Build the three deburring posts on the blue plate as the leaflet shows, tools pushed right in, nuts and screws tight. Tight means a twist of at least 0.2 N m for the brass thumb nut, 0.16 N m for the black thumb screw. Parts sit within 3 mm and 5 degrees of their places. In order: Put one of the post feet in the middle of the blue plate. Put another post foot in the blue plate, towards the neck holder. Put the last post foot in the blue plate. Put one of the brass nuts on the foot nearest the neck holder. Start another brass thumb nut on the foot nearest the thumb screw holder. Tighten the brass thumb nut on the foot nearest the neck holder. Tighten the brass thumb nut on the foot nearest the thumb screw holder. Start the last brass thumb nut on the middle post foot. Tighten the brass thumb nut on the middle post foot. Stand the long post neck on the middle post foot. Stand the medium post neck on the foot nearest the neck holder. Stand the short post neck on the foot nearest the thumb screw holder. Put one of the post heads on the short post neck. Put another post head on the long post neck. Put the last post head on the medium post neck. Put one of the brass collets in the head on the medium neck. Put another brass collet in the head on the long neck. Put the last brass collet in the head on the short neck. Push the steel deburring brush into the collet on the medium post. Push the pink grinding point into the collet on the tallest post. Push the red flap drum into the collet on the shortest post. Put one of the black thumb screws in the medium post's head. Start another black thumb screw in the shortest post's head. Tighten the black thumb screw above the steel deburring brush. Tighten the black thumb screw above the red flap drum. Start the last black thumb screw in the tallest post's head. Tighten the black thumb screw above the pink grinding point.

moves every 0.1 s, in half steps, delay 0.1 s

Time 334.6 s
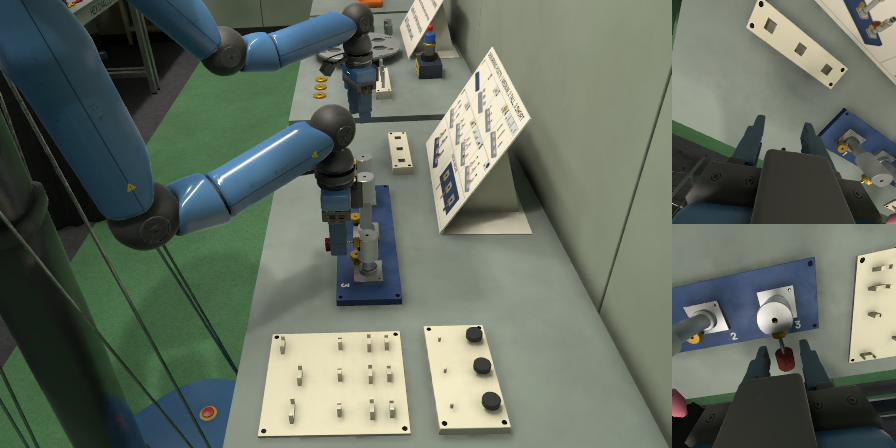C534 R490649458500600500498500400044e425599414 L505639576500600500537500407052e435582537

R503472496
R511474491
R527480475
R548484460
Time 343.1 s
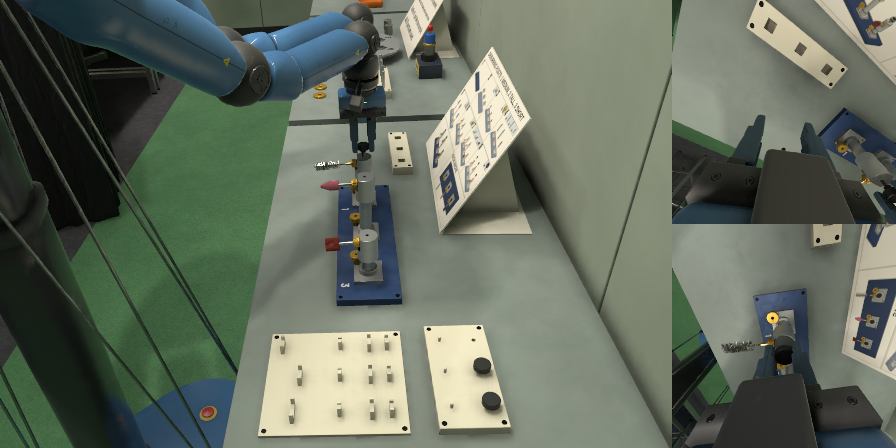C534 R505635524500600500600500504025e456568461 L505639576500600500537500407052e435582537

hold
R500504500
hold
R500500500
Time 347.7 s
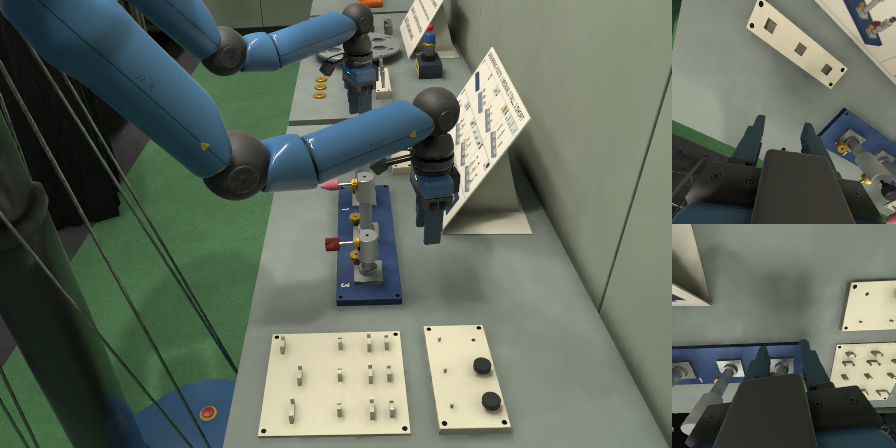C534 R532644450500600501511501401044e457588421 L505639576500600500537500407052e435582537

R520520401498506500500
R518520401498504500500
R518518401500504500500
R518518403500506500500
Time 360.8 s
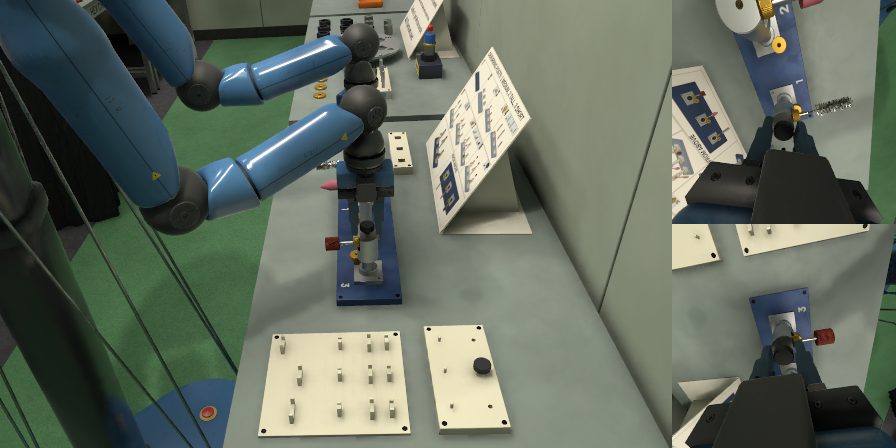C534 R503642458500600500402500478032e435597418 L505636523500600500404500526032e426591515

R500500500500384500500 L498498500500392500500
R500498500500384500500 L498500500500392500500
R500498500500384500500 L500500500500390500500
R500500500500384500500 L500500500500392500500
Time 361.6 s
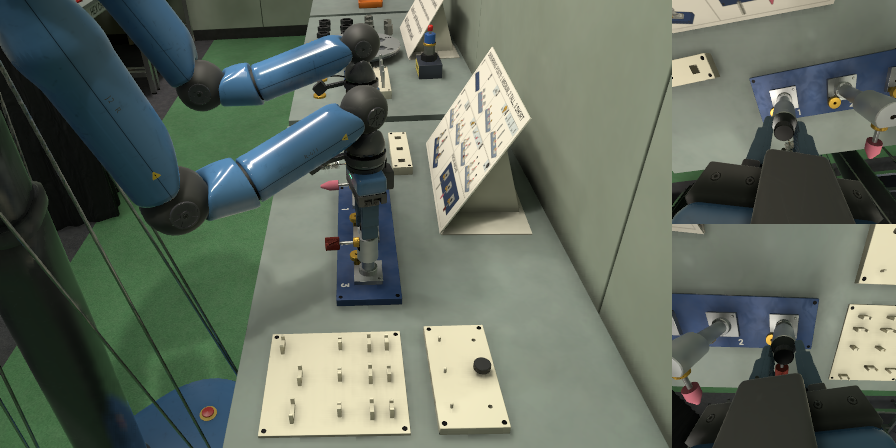C534 R503642458500600501541501409032e435597418 L504636523500600500482500402032e426591515

R498498500500384500500 L498500500500392500500
R500500500500384498500 L500500500500392500500
R500500500500384498500 L500500500500392500500
R500498500498384500500 L500498500500392500500
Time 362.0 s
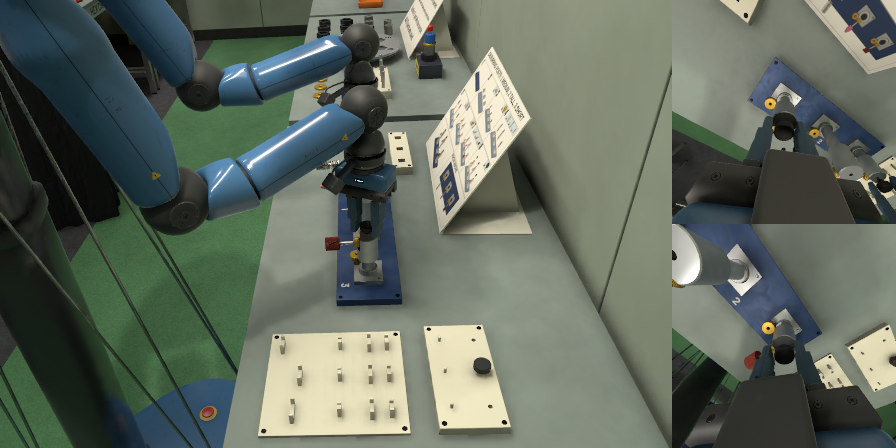C534 R503642458500600501597500474032e435597418 L504636523500600500560500420032e426591515

R500498500498384500500 L500500500500392500500
R500500500500384500500 L500500500500392500500
R498500500500384500500 L500500500500392500500
R498500500500392500500 L500498498500400500500
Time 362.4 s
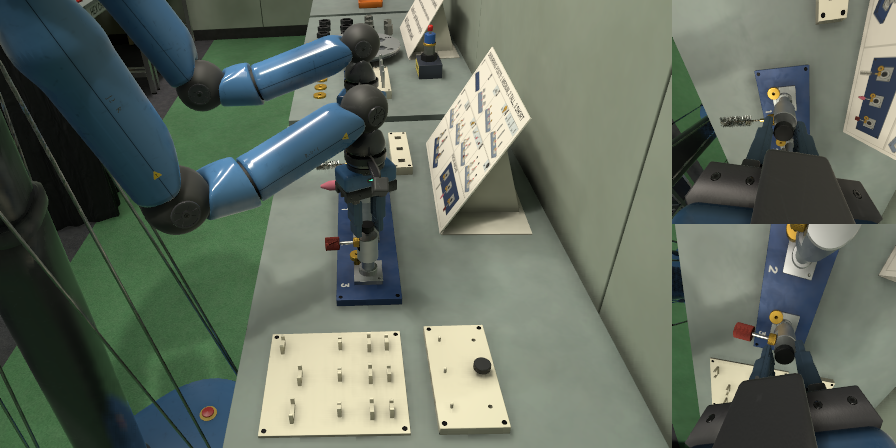C534 R503642458500600500581500559032e435597419 L504636523500600500599500490032e426591515

R500500500500434500500 L500498498500438500500
R500500500500476500500
R500498500 L498500500
hold
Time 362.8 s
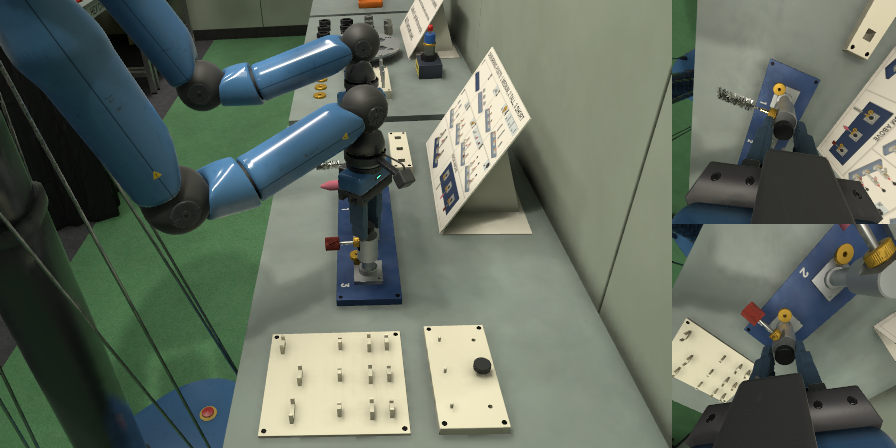C534 R503642458500600500560500580032e435597419 L504636523500600500598500517032e426591515

hold
hold
R500500500500500500468 L500500500500500500469
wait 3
L500498500
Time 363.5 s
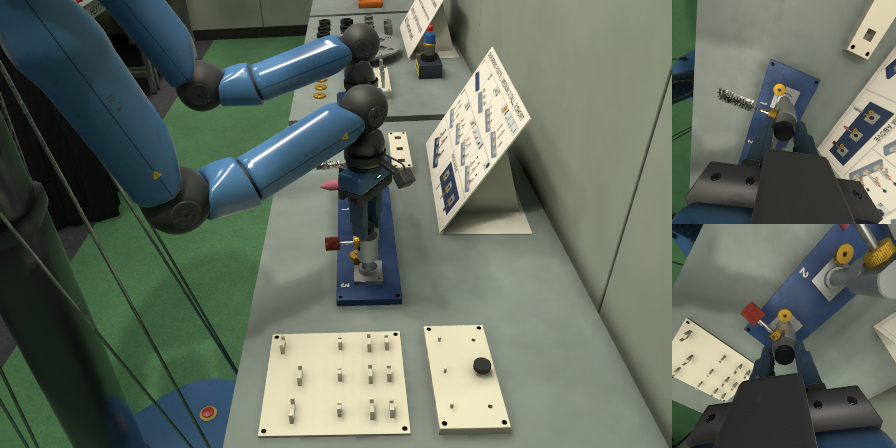C534 R503642458500600500560500580025e435597419 L504636523500600500599500517025e426591515

hold
R500500498502528500500 L500498500500524498500
R500500498502574500500 L500498500500568498500
R498500500500606500500 L500498500500600500500
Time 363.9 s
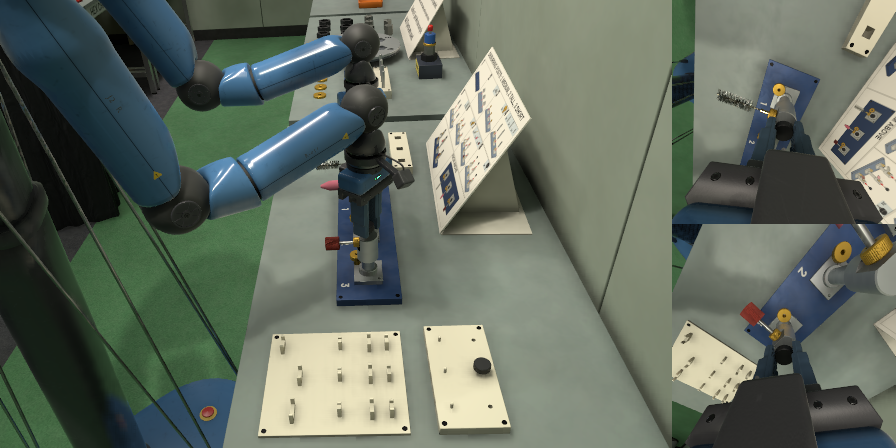C534 R503642458500600501579500562024e435597418 L504636523500600500600500493024e426591515

R500500500498616500500 L500498500500608500500
R500500500500618500500 L500498500500610500500
R500500500500618500500 L500498500500610500500
R500500498500618500500 L500498500500610500500
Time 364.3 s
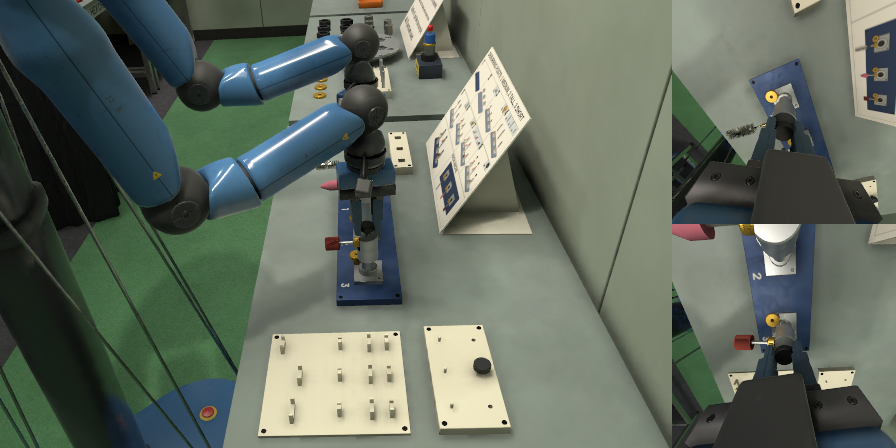C534 R503642458500600500599500489024e435597418 L504636523500600500570500428024e426591515

R498500498500618500500 L500498498500610498500
R498500498500618500500 L500498498500608498500
R498500500498616500500 L500498500500608500500
R500500500500618502500 L500498500500610500500
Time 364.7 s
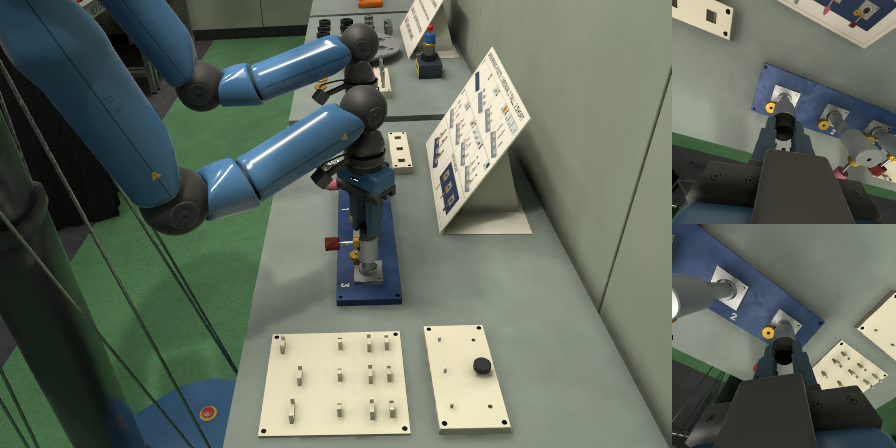C534 R503642458501600500544500410024e435597418 L504636523500600500484500401024e426591515

R500500498500618502500 L500498500500610500500
R498500498500618502500 L498498498500610500500
R498500498500618500500 L498498498500610500500
R498500498500618500500 L498498500500610500500
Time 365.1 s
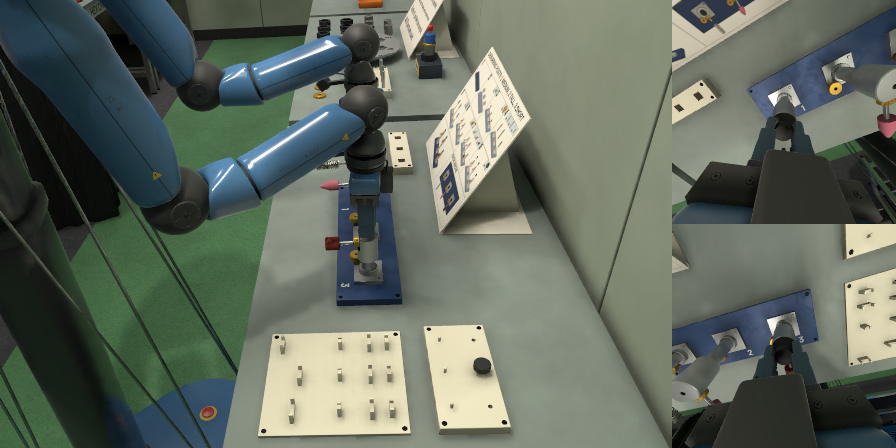C534 R503642458500600500467500406024e435597418 L505636523500600500422500437024e426591514

R498500500500616502500 L498498500500610500500
R498500500500618502500 L498498500500610500500
R498500500500618502500 L500498500500608500500
R498500500500618500500 L500498500500608500500
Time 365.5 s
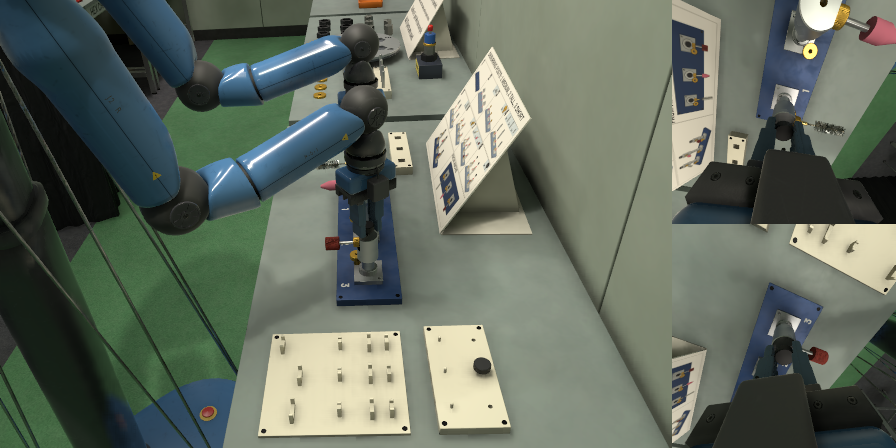C534 R503642458500600500406500467024e435597418 L504636523500600500401500516024e426591515

R498500500500618500500 L498498500500610500500
R498500500500616502500 L498498500500610500500
R498500500500616502500 L498500500500610500500
R498500500500590502500 L498500500500584500500
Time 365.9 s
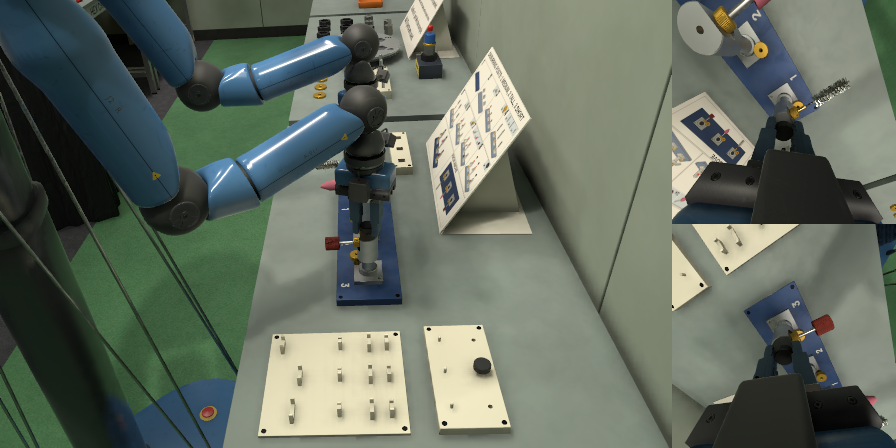C534 R503642458500600500415500552024e435597418 L504636523500600500445500584024e426591515

R498500500500544500500 L498498500500540500500
hold
hold
hold
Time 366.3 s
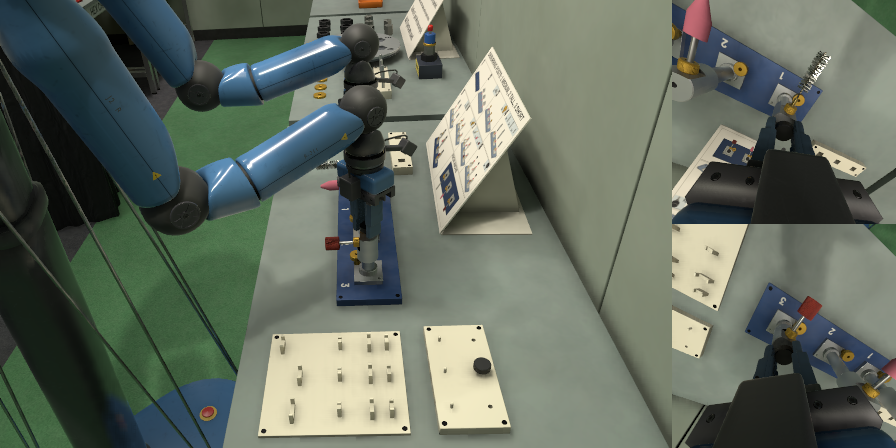C534 R503642458500600500435501576024e435597418 L504636523500600499471501596024e426591515

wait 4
R498498500500500502510 L498498500502500500510
R498498500500500502507 L498498500502500500507
hold
hold
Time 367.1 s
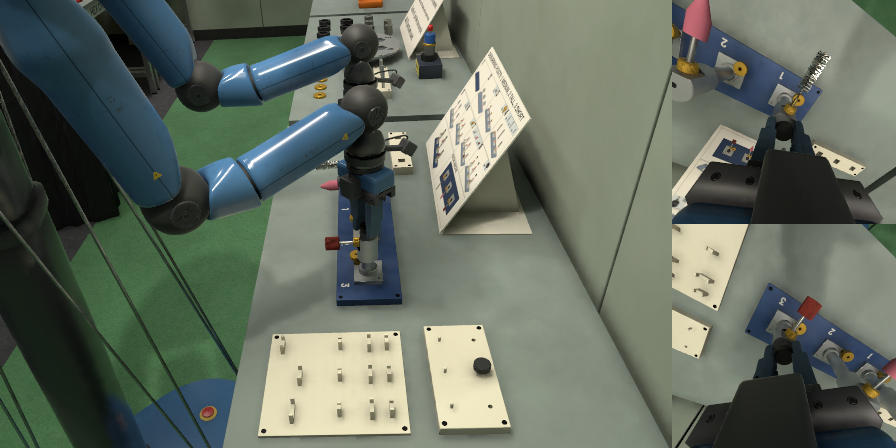C534 R503642458500600500434500575030e435597418 L504636523500600500471500596024e426592515

R500500500
hold
R500500500500474500500 L500500498500476500500
R500498500500426500500 L502500498500432500500
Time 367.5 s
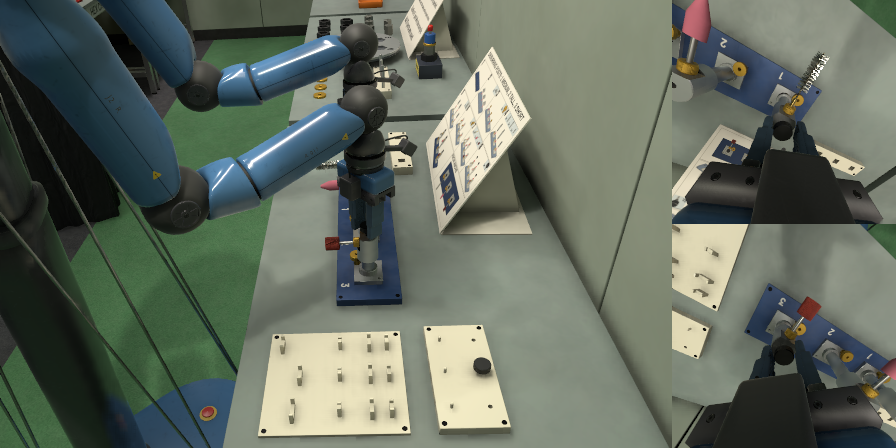C534 R503642458500600500432500574031e435597419 L504636523500600500468500595031e426591515

R500498500502394500500 L500498500500400500500
R500500500502384500500 L500498500500392500500
R500500500500382500500 L498500500500392500500
R498500500500382500500 L500500500498390500500
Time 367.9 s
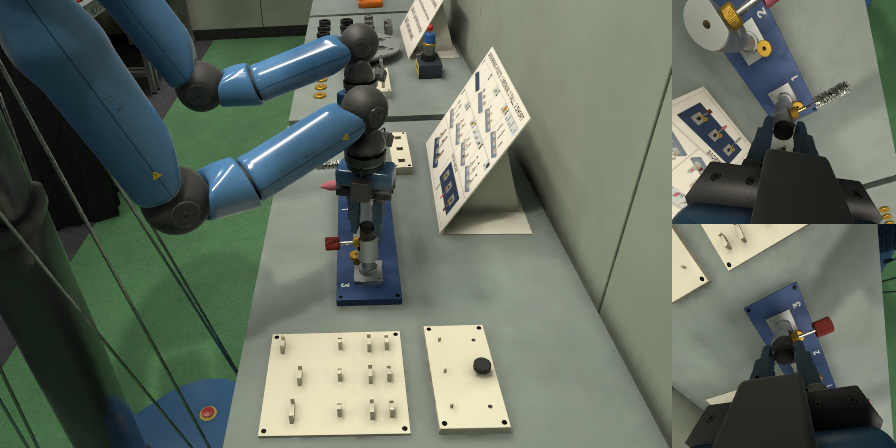C534 R503642458500600500400500504031e435597418 L504636523500600500413500549031e426591514

R500498500500382500500 L500500500498390500500
R500500500500384500500 L500500500500392502500
R500500500500384500500 L500500500500392502500
R500500500500382500500 L500498500500390500500
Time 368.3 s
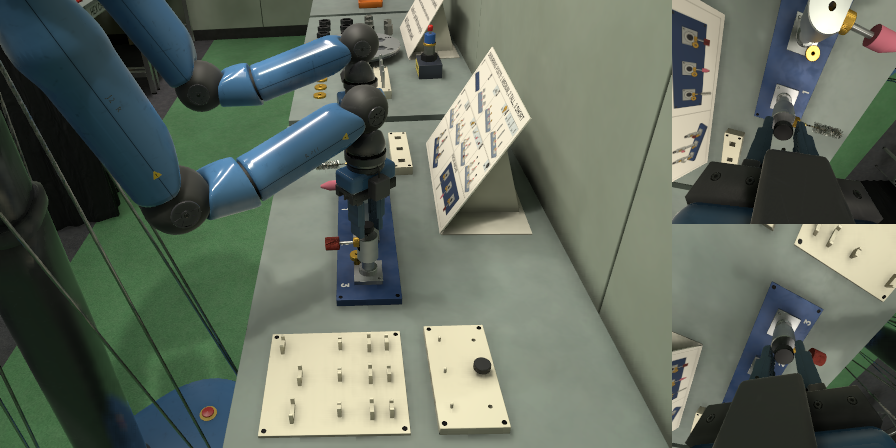C534 R503642458500600500434500425031e435597419 L504636523500600500405500469031e426591515

R500498498500382500500 L498498500500390500500
R498498500500382500500 L498500500500390500500
R498500500500384500500 L500500500500392500500
R500500500500384500500 L500500500500392500500
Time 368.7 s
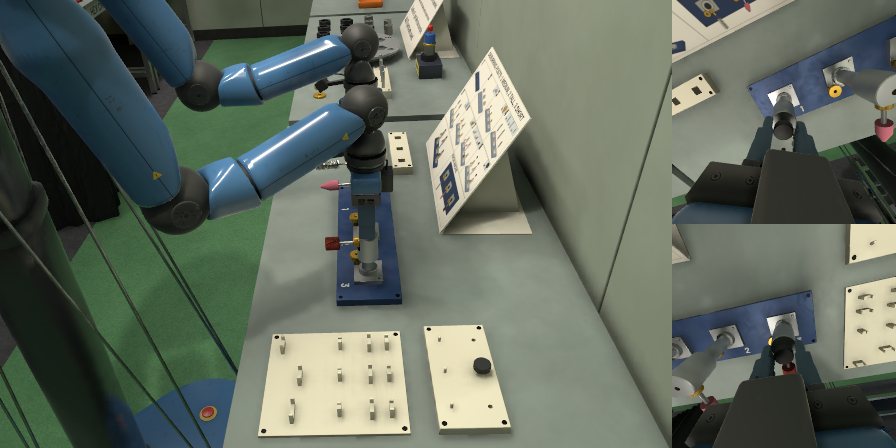C534 R503642458500600500529500404031e435597418 L504636523500600500469500405031e426591515

R500500500500382500500 L500498500500390500500
R500500500500382500500 L500498500500390500500
R500500500500382500500 L500500500500390500500
R500498500500382500500 L500500498500390500500
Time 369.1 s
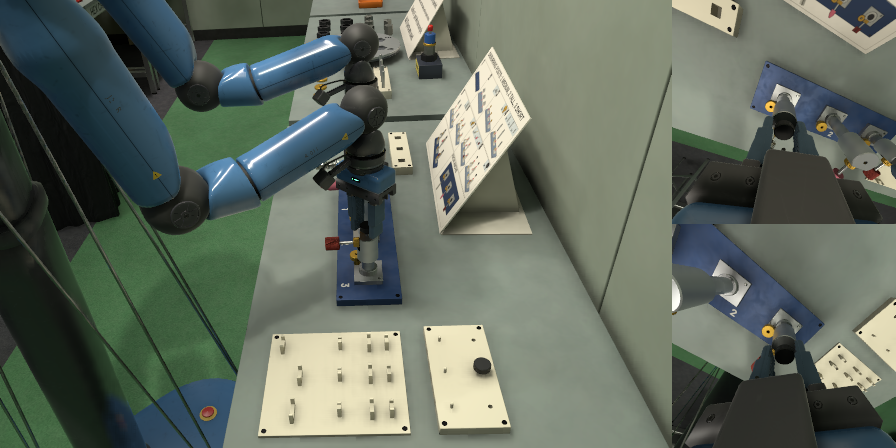C534 R503642458500600500588500453031e435597418 L504636523500600500541500409031e426591515

R500498500500384500500 L500500498500392500500
R500500500500384500500 L500498500498392500500
R500500500500382500500 L498498500498390500500
R500500500500382500500 L498500500500390500500
